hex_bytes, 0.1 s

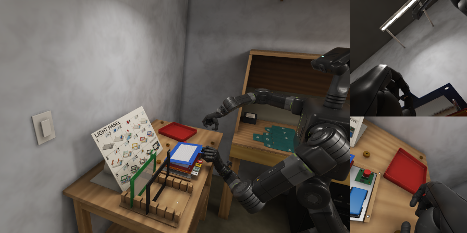R 254 536 1141, 0 100 0, -74 -1 68, 18, tips 17 24 107, 17 70 107, 6 43 74, -10 41 66, -22 39 59. L 174 577 933, -94 -7 33, -3 99 13, 0, tips 17 -39 106, 20 -51 108, 7 -45 63, -10 -43 55, -22 -42 51. Base. Camera 656, 2 37 93, 100 -6 0

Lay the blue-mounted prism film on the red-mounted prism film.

800800800800800800CF78008008008008008008008008008008008008008008007FD81680080E8017FEFFF800800800800800800800800800800800800800800800800800800
